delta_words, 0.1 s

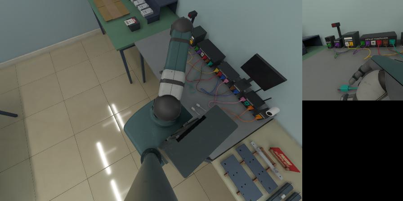R 123 824 597, -41 62 67, 85 -1 53, 14, tips 15 26 124, 16 68 125, 6 43 74. Base. Head -38 69. Camera 903, 0 93 36, 100 0 0

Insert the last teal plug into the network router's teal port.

R right 16 down 1 away 14 tipnear 1 cw 1 close 1t500500500i499500500m500500499 B500500500
